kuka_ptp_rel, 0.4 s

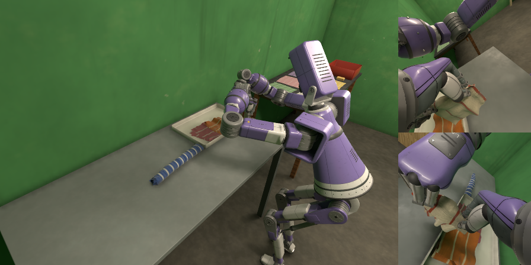R joints 103 19 -46 76 88 -93 -39, 557 -15 1008, 0 0 -100, -1 100 0, 2, tips 17 34 125, 20 53 126, 2 49 126, -13 47 122. L joints 122 35 -80 108 106 -64 -18, 439 -17 1008, -1 0 -100, 0 100 0, 0, tips 15 -33 124, 21 -47 125, 2 -47 125, -13 -47 122. Torso joints 375. Base. Camera -102 1141 1702, 52 -65 -56, -76 -65 5

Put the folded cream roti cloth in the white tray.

R: PTP_REL {A1 -0.05, A2 0.11, A3 0.04, A4 0.36, A5 0.02, A6 -0.01, A7 0.22}
R: GRIP(0.0)
L: PTP_REL {A1 0.07, A2 0.07, A3 0.01, A4 0.25, A5 -0.06, A6 0.04, A7 0.20}
SET_base({forward 13.8, left 0.0, turn_left 0.08})
